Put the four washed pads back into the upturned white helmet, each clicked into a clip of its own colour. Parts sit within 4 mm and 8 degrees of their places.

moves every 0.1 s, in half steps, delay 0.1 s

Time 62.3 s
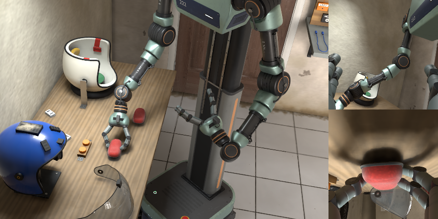C539 R472827589491569428599500488047t500468644i512533646m488530646e516730671 L549747573443453567581479555126t500575645i512426647m488426647e622725581

R503502500
R503490500
R503474503
R501456510497502497500
R501448528492506494500
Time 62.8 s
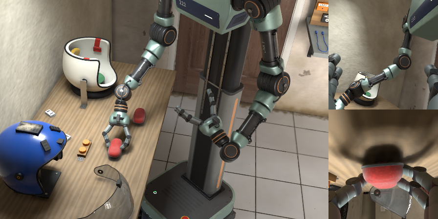C539 R472824589491569428599500488046t500469644i512534646m488529646e519730672 L549747572442453567581479555126t500575645i512426647m488426647e622725581

R503454560484512485500
R504466588479518476500
R503472605475522472500
R503474608472526472500
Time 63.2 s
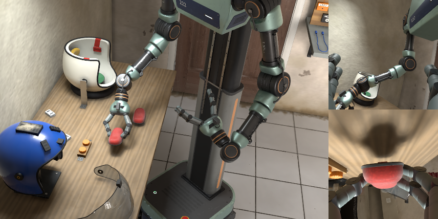C539 R473815600492563423597488480046t500469644i512534646m488529646e524729686 L549747572443453567581479555126t500575645i512426647m488426647e622725581

R503474611472526469500
R504474609472526469500
R504474615472528469500
R505472619470530470500
